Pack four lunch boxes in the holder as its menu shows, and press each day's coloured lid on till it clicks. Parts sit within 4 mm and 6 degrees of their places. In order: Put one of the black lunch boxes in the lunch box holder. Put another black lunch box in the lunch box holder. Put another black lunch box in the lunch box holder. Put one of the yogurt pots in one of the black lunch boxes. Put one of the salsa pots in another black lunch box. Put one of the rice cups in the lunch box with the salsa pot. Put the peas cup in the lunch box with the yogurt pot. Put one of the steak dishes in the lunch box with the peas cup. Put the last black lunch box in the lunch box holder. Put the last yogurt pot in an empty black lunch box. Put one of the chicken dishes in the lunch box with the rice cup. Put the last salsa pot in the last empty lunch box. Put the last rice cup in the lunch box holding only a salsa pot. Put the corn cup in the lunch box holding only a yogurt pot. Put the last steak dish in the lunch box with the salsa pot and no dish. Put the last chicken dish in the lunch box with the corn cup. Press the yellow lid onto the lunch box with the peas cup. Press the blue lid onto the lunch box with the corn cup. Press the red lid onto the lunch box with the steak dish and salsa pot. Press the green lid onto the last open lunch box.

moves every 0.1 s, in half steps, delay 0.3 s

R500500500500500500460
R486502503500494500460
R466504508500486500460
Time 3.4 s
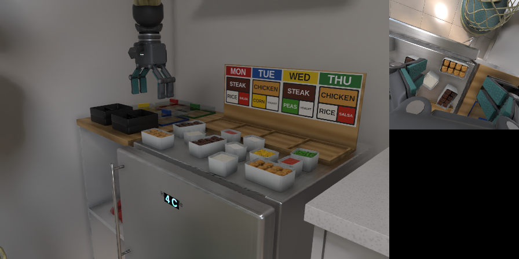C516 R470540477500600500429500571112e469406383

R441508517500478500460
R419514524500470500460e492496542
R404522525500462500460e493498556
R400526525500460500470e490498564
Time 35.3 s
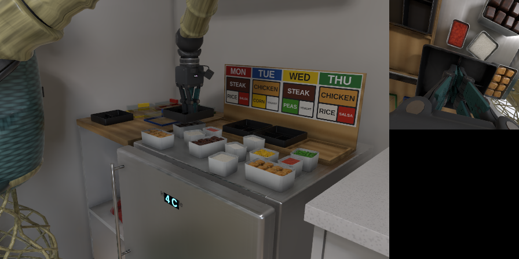C516 R500558503499600500426500432002e515440402

R599498453e509522442
R599500453e507524446
R599500453e507524450
R599502453e504524456
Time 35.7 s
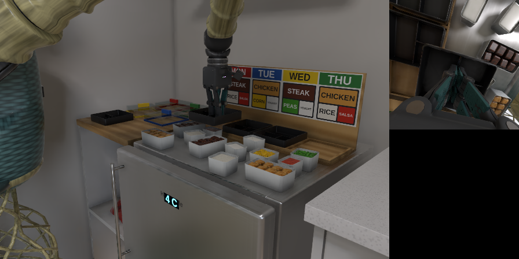C516 R518558494499600500426500432002e518445387

R601502455e504522462
R599502455e504522466
R599500453e506524470
R599502453e505524474
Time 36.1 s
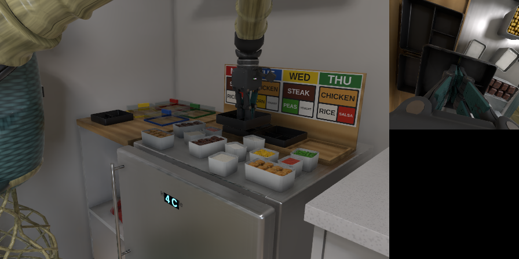C516 R542558482499600500426500432002e520450376

R599504453e505524480
R599504455e507526484
R590504459
R584506461
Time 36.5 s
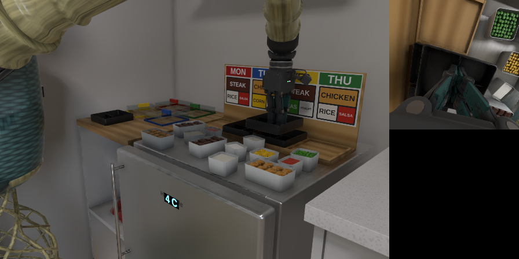C516 R564559472499600500426499432002e521456369

R570510468
R549514477
R529514486
R516510493
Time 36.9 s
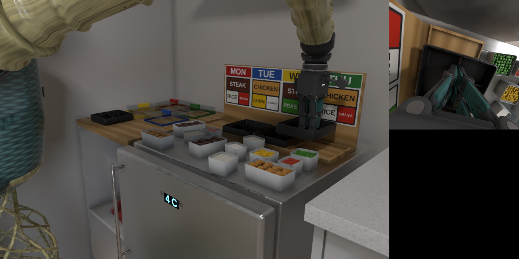C516 R583560462499600500426499432002e522461367

R508506498
hold
hold
R498498500
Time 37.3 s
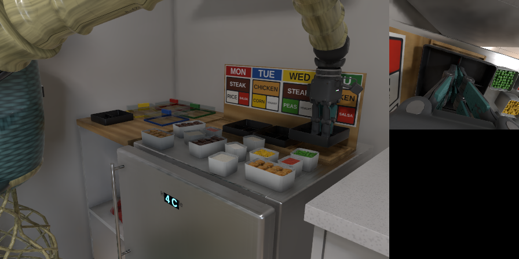C516 R589563459500600500426500432002e523464367

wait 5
R498498502
hold
hold
hold
R500502502
R500508504
R500518502e504514500
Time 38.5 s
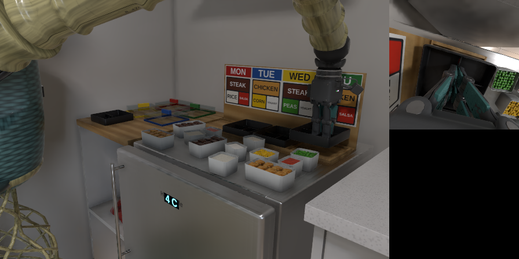C516 R590563460500600500426500432002e523464368

R498526500
R498528500
R498524502
R498520502
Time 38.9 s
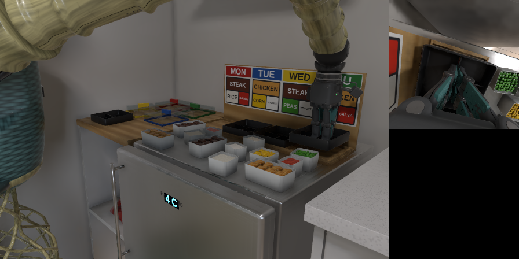C516 R590566460500600500426500432002e524465368

R500516500
R500508500
hold
R498498502
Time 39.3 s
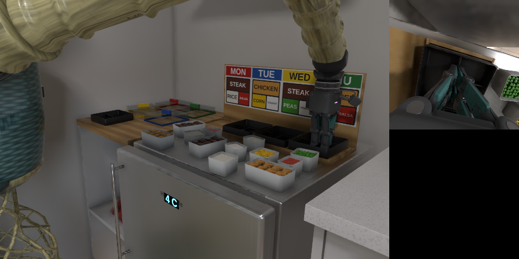C516 R590572460500600500426500432002e525467369

hold
R498498500500500500540
R500498500500500500540
R500498500500500500540
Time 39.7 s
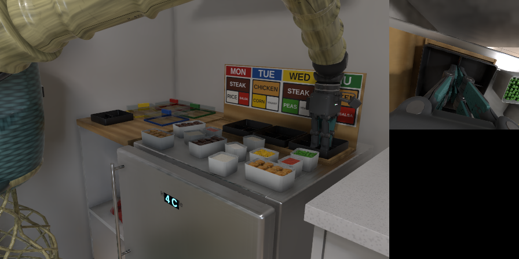C516 R590573460500600500426500432002e525468369

R498500502500500500522
R498500502
hold
hold
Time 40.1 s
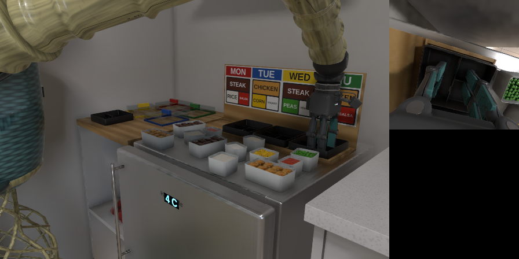C516 R590573460500600500426500432050e525468369

hold
R498470500
R494440500e491478485
R472428496500504498500e484470469
R444440493500508500500
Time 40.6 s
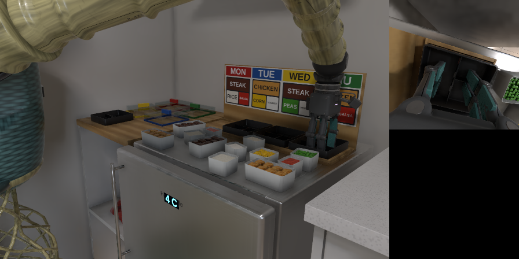C516 R590572460500600500426500432051e525468370

R415462487500510500500
R395482484500512500500e475472445
R385496484500514502500e477482447
R387502484500516502500e479486453
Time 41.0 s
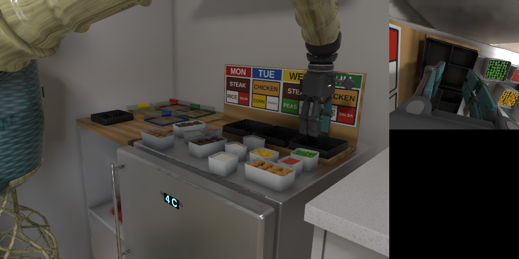C516 R582559459500600500424501435051e522462364

R387506484500516502500e478486457
R389506484500516502500e480488461
R393506484498514502500e484492467
R401508485498512502500
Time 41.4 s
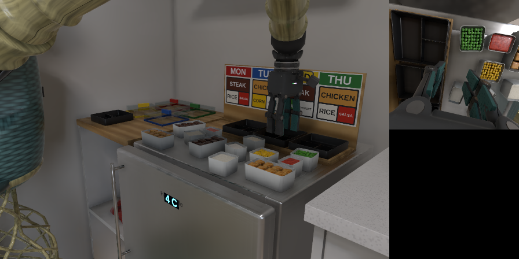C516 R561558456501600501418501442051e516456352

R419510487500510502500
R438508493500508502500
R458506496500506502500
R476504499500504502500
